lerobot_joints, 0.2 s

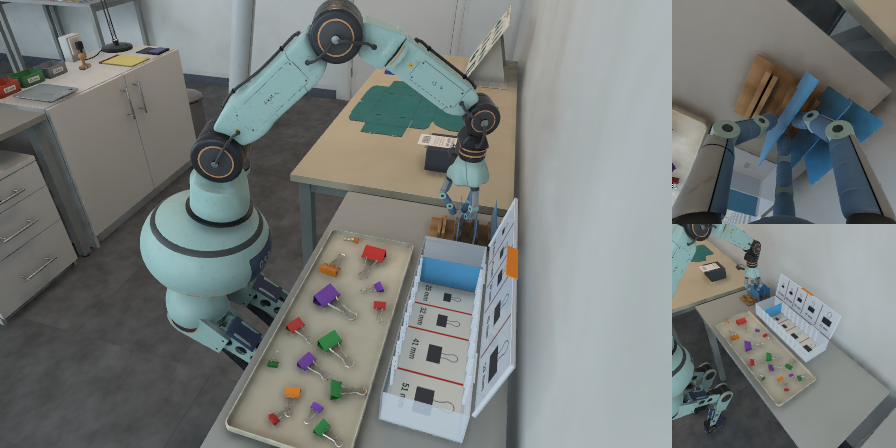R joints -11 28 86 -2 55 14, 524 103 71, 0 1 -100, 100 -5 0, 21, tips 0 -17 146, 15 9 147, -17 10 146. Torso joints 161. Base. Camera 443 -885 714, -19 79 -59, 97 23 0
{"j1.pos": -10.7, "j2.pos": 28.5, "j3.pos": 85.8, "j4.pos": -1.9, "j5.pos": 54.8, "j6.pos": 14.4, "grip.pos": 15, "thumb_x.pos": 0.0, "thumb_y.pos": -17.5, "thumb_z.pos": 146.4, "index_x.pos": 15.4, "index_y.pos": 8.7, "index_z.pos": 146.8, "middle_x.pos": -16.9, "middle_y.pos": 10.2, "middle_z.pos": 146.3, "t1.pos": 160.7, "forward.pos": 0.0, "left.pos": 0.0, "turn_left.pos": 0.0}

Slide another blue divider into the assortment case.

{"j1.pos": -10.7, "j2.pos": 28.3, "j3.pos": 86.2, "j4.pos": -1.9, "j5.pos": 54.1, "j6.pos": 14.8, "grip.pos": 9, "thumb_x.pos": 0.0, "thumb_y.pos": -12.6, "thumb_z.pos": 146.4, "index_x.pos": 10.5, "index_y.pos": 6.2, "index_z.pos": 146.8, "middle_x.pos": -13.9, "middle_y.pos": 8.2, "middle_z.pos": 146.2, "t1.pos": 160.7, "forward.pos": 0.1, "left.pos": 0.0, "turn_left.pos": 0.0}
